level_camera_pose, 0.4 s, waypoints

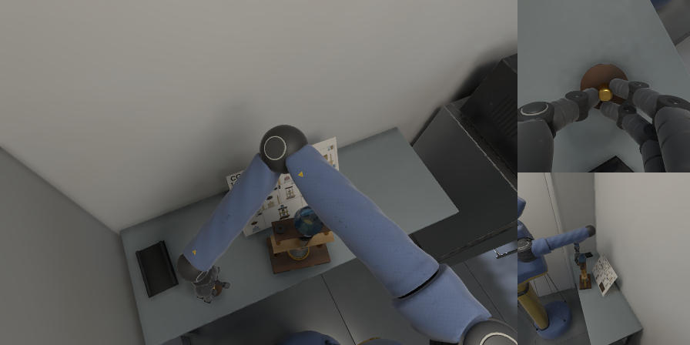R -196 1304 192, 0 100 0, -32 0 -95, 5, tips 0 -16 176, 15 16 178, -15 6 176. Base. Camera 1342, -1 89 46, 100 1 0
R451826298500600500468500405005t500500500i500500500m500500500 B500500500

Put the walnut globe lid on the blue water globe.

R451822298500600500468500405000t500506498i500493498m500499500
